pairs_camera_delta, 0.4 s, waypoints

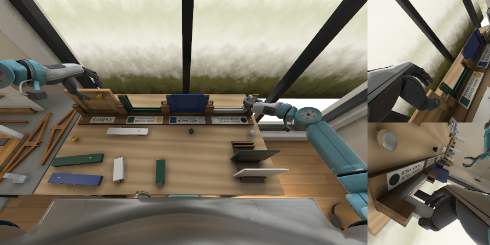R 342 -109 616, 1 -56 83, -100 2 2, 32, tips 15 24 124, 23 72 125, 6 69 125. L -338 -118 453, 8 39 92, -37 87 -34, 43, tips 15 -18 124, 23 -76 126, 6 -76 125. Base. Head 0 56. Camera 572, 0 -56 -83

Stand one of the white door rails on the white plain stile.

R: position x=+1 y=+2 z=+3 rotation rx=-0.1 ry=+0.1 rz=+0.0 grip=-15 thumb thumb_x=+2 thumb_y=+16 thumb_z=-4 index index_x=-1 index_y=-10 index_z=-2 middle middle_x=-1 middle_y=-7 middle_z=-2 | L: position x=+0 y=+0 z=+0 rotation rx=+0.1 ry=+0.1 rz=+0.5 grip=+1 thumb thumb_x=+0 thumb_y=+0 thumb_z=+0 index index_x=+0 index_y=+0 index_z=+0 middle middle_x=+0 middle_y=+0 middle_z=+0 | base forward=+0 left=+0 turn_left=+0.0
